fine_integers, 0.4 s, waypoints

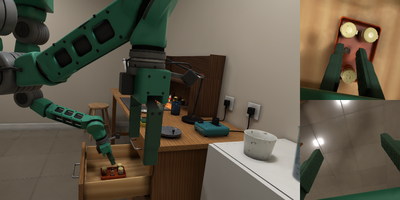R 358 -541 952, 0 0 -100, 0 -100 0, 104. L 403 91 547, 42 -1 -91, -2 -100 0, 22. Base. Camera 259 -865 1101, 31 93 -19, 95 -30 8
35779,-54087,95187,31409,1,22,10400,40343,9130,54705,30624,-237,6820,2222,0,0,0

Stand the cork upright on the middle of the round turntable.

35781,-54088,95200,31406,-2,23,10400,40343,9130,52705,30645,-136,6872,2222,6,27,0
